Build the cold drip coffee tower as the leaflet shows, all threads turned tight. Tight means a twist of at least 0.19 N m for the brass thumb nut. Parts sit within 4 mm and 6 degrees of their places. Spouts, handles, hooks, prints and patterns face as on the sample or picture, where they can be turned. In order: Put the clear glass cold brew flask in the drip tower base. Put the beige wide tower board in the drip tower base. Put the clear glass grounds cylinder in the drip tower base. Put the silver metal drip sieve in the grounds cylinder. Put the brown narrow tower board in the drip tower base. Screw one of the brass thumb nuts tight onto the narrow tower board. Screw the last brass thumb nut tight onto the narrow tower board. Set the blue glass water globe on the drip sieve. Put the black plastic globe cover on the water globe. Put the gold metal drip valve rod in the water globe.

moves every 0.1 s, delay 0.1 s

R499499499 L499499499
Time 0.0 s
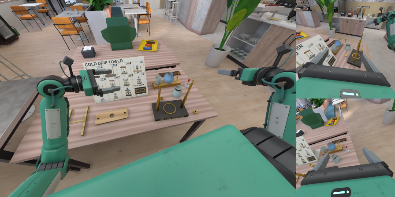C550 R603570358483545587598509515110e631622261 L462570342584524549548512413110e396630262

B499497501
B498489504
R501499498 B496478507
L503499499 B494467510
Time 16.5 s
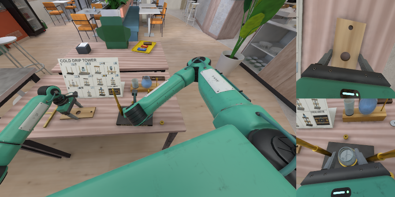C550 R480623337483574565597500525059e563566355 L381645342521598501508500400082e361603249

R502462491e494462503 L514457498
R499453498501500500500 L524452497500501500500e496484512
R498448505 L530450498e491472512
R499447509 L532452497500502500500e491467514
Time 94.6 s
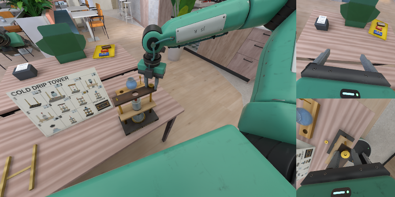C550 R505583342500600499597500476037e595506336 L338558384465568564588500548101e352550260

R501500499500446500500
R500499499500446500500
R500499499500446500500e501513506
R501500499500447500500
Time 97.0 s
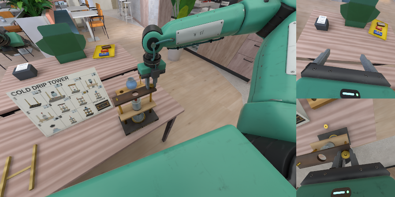C550 R505583342500600500595500530025e596510338 L338558384465568564588500548101e351550260

R501499499500543500500
R502499499500532500500
R502499499500518500500
hold
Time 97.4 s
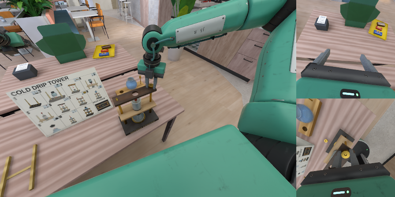C550 R505583342500600499595500468026e595506336 L338558384465568564588500548101e352550260

R502499499501502500500
Re497496499
hold
R502499499500501500500
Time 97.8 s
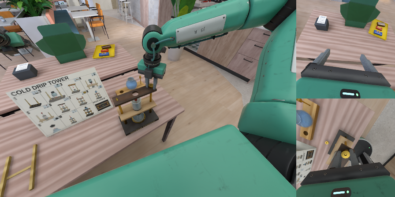C550 R505583341500600500593500462026e595505335 L338558384465568564588500548101e352550260

R502499499500503500500
R502499499500512500500
R502499499500521500500
R502499499500517500505
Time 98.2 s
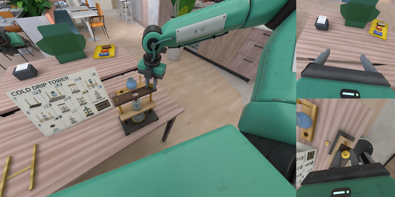C550 R505583342499600500590500456027e595504335 L338558384465568564588500548101e352550260

hold
hold
hold
hold
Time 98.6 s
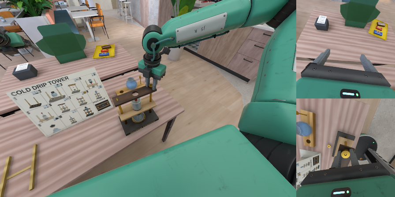C550 R505583342499600500582501443027e594503334 L338558384465568564588500548101e352550260

R502499499500500499511
hold
hold
hold
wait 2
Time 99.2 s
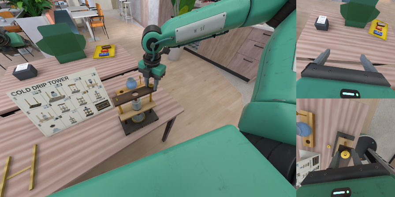C550 R505583342500600500582500443038e594503334 L338558384465568564588500548101e351550260

R502487501501499500500 L515501493498499499460
R504474503502497499500 L530504488496499498460
R510471507506493497500 L543505483494499497460
R514476511509489496500 L549507480493498496477
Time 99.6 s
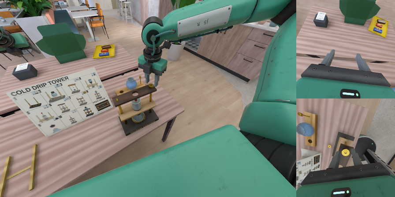C550 R506577343501600502584500446038e595501333 L346559381466571561587500549060e351551260

R517481515511487495500 L553508479493498495500
R519485517511487496522e512495489 L553508479492498495500
R520486518512487497500 L554508479492498496500
R521487518512487497500 L554508479492498496500
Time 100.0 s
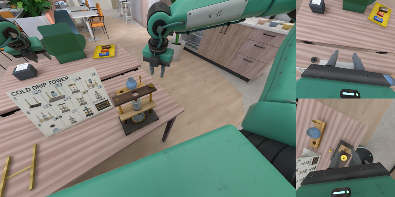C550 R513569350505598519593502463049e600498328 L367563372469580552586500551048e352550261

R521487518512487497500 L554510479492498495500
R520487518512487497500 L553513481492498495500
R519487518513487497500 L552518482492498495500
R519487518513487498500 L550523484493498495500
